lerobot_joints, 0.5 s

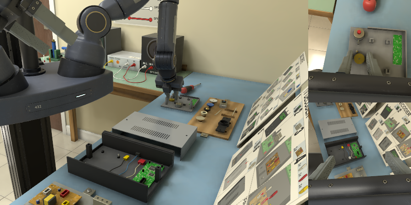R joints -17 5 -22 114 37 54 56, 416 -130 363, 24 70 -67, 95 -3 30, 110. L joints 62 43 11 127 60 -52 172, 195 510 30, -19 51 -84, 93 36 0, 29. Torso joints 577. Base. Camera 883 -364 454, -62 68 -38, 73 69 4
{"right_j1.pos": -16.6, "right_j2.pos": 5.4, "right_j3.pos": -22.5, "right_j4.pos": 114.1, "right_j5.pos": 36.6, "right_j6.pos": 54.3, "right_j7.pos": 56.0, "right_grip.pos": 100, "left_j1.pos": 61.9, "left_j2.pos": 42.6, "left_j3.pos": 11.2, "left_j4.pos": 126.7, "left_j5.pos": 60.3, "left_j6.pos": -51.7, "left_j7.pos": 172.1, "left_grip.pos": 26, "t1.pos": 576.6, "forward.pos": 0.0, "left.pos": 0.0, "turn_left.pos": 0.0}

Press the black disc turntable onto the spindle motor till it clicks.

{"right_j1.pos": -16.6, "right_j2.pos": 5.4, "right_j3.pos": -22.5, "right_j4.pos": 114.1, "right_j5.pos": 36.6, "right_j6.pos": 54.3, "right_j7.pos": 56.0, "right_grip.pos": 100, "left_j1.pos": 56.9, "left_j2.pos": 37.6, "left_j3.pos": 12.4, "left_j4.pos": 125.2, "left_j5.pos": 64.4, "left_j6.pos": -48.3, "left_j7.pos": 159.3, "left_grip.pos": 35, "t1.pos": 576.6, "forward.pos": 0.0, "left.pos": 0.0, "turn_left.pos": 0.0}
